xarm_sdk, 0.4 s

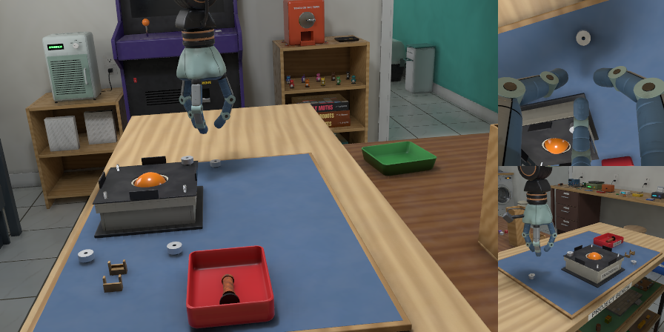R 552 202 113, 0 0 -100, 72 -70 0, 31, tips 0 -24 147, 21 12 146, -21 12 146. Base. Camera 583 -799 388, 4 94 -35, 100 -7 -6
arm.set_servo_cartesian([551.9, 201.6, 112.9, 179.8, 0.1, 45.7])
arm.set_gripper_position(188)
arm.move_thumb(0.0, -23.9, 146.6)
arm.move_index(20.5, 11.5, 146.3)
arm.move_middle(-20.5, 12.1, 146.5)
base.move(0.0, 0.0, 0.0)

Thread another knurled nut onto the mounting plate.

arm.set_servo_cartesian([560.8, 227.9, 77.7, 179.8, -0.2, 94.7])
arm.move_thumb(0.0, -24.2, 146.5)
arm.move_index(21.0, 11.2, 146.3)
arm.move_middle(-20.4, 11.9, 146.5)
base.move(-0.1, -0.2, 0.0)
